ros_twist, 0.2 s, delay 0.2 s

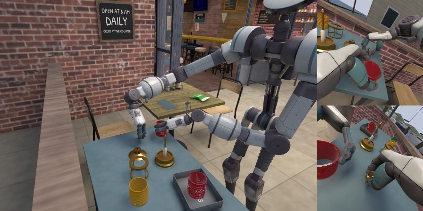R 701 -352 44, 1 1 -100, 21 98 2, 18, tips 21 38 153, 33 75 155, 9 77 154. L 543 -349 67, 21 -81 -55, -97 -26 0, 76, tips 22 -8 153, 33 -103 155, 9 -105 155. Camera 1137 555 694, -49 -77 -41, -85 53 2

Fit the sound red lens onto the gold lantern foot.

right_twist: {linear: {x: 0.000, y: 0.000, z: 0.000}, angular: {x: 0.00, y: 0.00, z: 0.00}}
right_gripper: {position: 0.003}
right_thumb: {thumb_x: 0.000, thumb_y: 0.000, thumb_z: 0.000}
right_index: {index_x: 0.000, index_y: 0.000, index_z: 0.000}
right_middle: {middle_x: 0.000, middle_y: 0.000, middle_z: 0.000}
left_twist: {linear: {x: 0.000, y: 0.000, z: 0.000}, angular: {x: 0.00, y: 0.00, z: 0.00}}
left_gripper: {position: 0.057}
left_thumb: {thumb_x: 0.000, thumb_y: -0.005, thumb_z: 0.000}
left_index: {index_x: 0.000, index_y: 0.008, index_z: -0.003}
left_middle: {middle_x: 0.000, middle_y: 0.014, middle_z: -0.002}
